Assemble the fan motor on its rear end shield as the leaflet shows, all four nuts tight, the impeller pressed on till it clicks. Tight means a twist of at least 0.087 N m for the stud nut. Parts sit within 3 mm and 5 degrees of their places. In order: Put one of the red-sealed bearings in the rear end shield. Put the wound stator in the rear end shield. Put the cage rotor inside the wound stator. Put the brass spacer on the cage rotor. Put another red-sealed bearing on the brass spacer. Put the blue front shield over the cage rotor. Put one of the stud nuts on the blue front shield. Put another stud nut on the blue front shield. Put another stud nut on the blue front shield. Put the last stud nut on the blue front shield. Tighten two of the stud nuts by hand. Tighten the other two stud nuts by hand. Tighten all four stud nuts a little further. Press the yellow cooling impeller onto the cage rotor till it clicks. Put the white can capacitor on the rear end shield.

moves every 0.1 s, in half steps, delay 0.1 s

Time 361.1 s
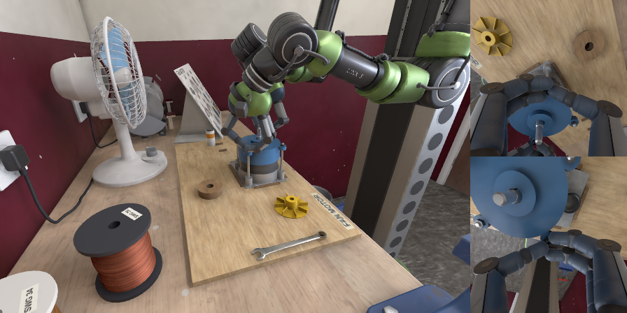C526 R521553394503600496450504586000t500491628i512509631m488500627e570518468 L505553364496600501410496543000t500508628i512498627m488490631e605520377

R504502496499646501500t500524478i500476482m500486489 L497500506501648501500t500476477i500513491m500524483
R503500497497630503500t500519485i500480488m500490493 L500500506503632500500t500481484i500509494m500519488
R503500500496548501500t500507496i500492497m500498498 L501500501503550500500t500493496i500502499m500507497
R503500506497456500500t500499500i500500501m500502500 L506500497501456501500t500501500i500498500m500500501
R501500507499388499500t500497500i500502500m500504500 L509500495501388501500t500502500i500496500m500498500
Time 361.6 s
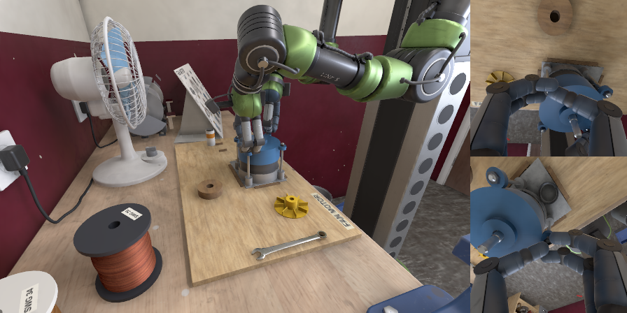C526 R521553393499600496524504597000t500492627i512510631m488497626e581521476 L504553365499600504466496594000t500508628i512502626m488490631e591515371

R500500508500360500500 L510500496501360501500t500502500
R498500507497352500500t500499500 L510500496500352503500
R496498504496358498500t500501502i500495499m500505504 L509500497500360503500t500502502i500497505m500505500
R497498503497402497500 L506498500498404504500i500497505
R499498501499460499500t500497502 L503498503498460504500
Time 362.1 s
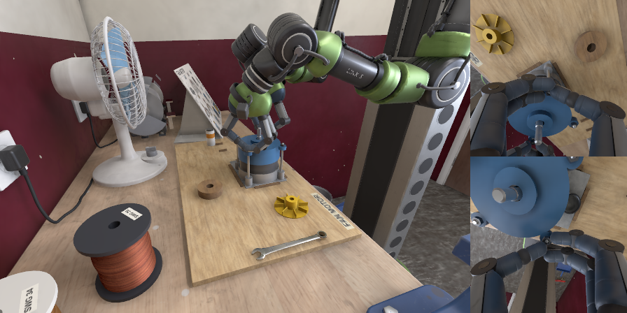C526 R521553394503600496432504574000t500489628i512509631m488501628e570518468 L505553364497600501403497524000t500511629i512498628m488490631e605520377

R503500500501534499500t500502499i500497498m500499500 L500500503499534501500m500501499
R507500499501592499500 L497500503500592500500t500496497i500502499m500503497
R507500496500628500500t500504498 L494498503500628500500t500496498m500503498
R507500496499642501500 L493498504501642501500
R506500494499646501500 L494498506503646500500
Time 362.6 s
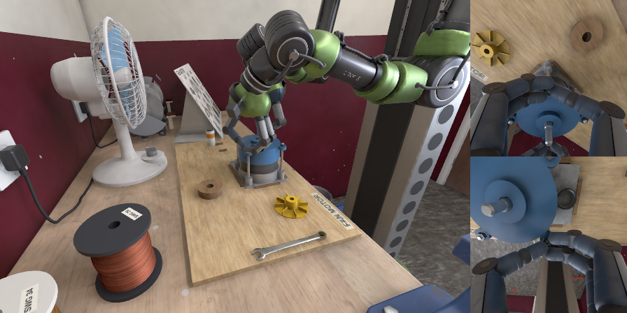C526 R521553394502600497469504595000t500490628i512509631m488502629e573519470 L505553364497600502421497562000t500510628i512498630m488491631e603519376

R504498493497630503500 L496498507503630500500
R503500497496548501500t500501500i500499500 L498498504503548500500t500499500m500501500
R503500503496456501500t500499500i500501500m500501500 L503500500501456501500t500501500i500499500m500499500
R501500507499388501500t500498500i500501500m500502500 L506500497500388500500t500503500i500498500m500498499
R498500507500360500500t500498500 L509500497500360500500
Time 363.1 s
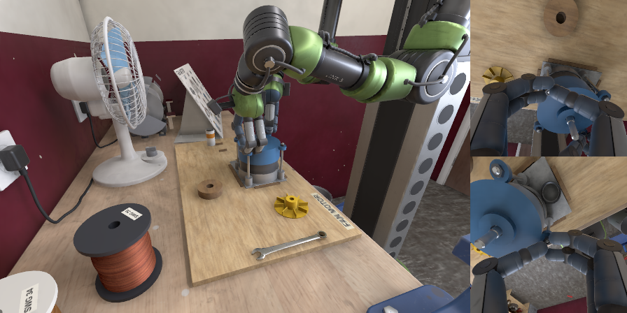C526 R522553393500600496509504599000t500490628i512509631m488502629e580521476 L504553365498600504453496588000t500510628i512498629m488491631e593516372

R497498506499352499500 L509498497499352501500i500498500
R494496506497360497500t500498502i500495500m500501502 L507498499498358504500t500501501i500499501m500505500
R496496504497402497500 L504498502500402506500t500501501i500500501m500505500
R499496501499460499500m500500501 L501496501500458506500m500505500
R504498499500534500500t500503499i500498498m500498499 L500498503499534501500t500496498i500503499m500503498
